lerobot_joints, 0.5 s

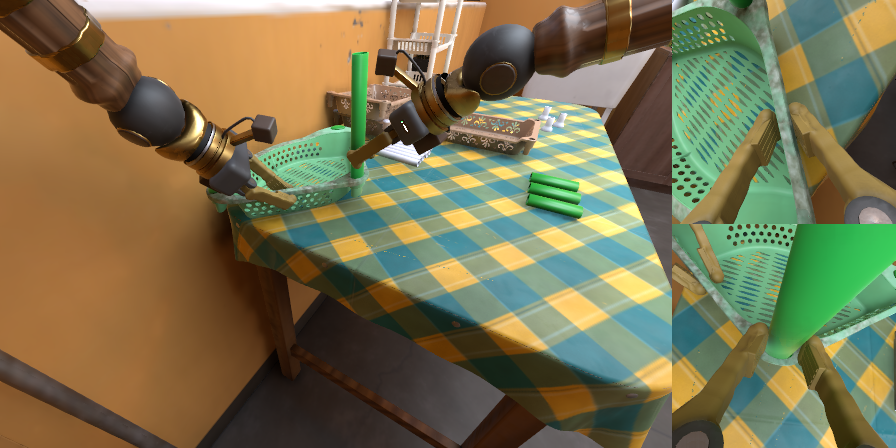R joints 82 49 73 96 -115 -20 21, 584 -171 103, 55 50 -67, 67 -74 0, 30. L joints 100 -9 12 65 67 -30 37, 576 -34 46, 20 -65 -73, -97 -4 -23, 8. Torso joints 374. Camera 172 -21 295, 77 -19 -61, -24 -97 0
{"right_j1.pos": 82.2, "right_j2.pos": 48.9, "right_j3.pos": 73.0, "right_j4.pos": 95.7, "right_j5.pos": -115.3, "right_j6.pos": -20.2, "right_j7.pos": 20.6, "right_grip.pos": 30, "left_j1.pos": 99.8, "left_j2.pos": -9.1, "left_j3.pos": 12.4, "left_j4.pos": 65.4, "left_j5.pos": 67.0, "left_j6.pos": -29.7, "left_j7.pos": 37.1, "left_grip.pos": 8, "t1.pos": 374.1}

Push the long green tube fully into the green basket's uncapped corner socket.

{"right_j1.pos": 79.2, "right_j2.pos": 48.6, "right_j3.pos": 73.2, "right_j4.pos": 93.7, "right_j5.pos": -116.3, "right_j6.pos": -16.4, "right_j7.pos": 19.6, "right_grip.pos": 0, "left_j1.pos": 99.2, "left_j2.pos": -9.6, "left_j3.pos": 11.5, "left_j4.pos": 64.0, "left_j5.pos": 66.4, "left_j6.pos": -31.2, "left_j7.pos": 39.3, "left_grip.pos": 0, "t1.pos": 373.8}
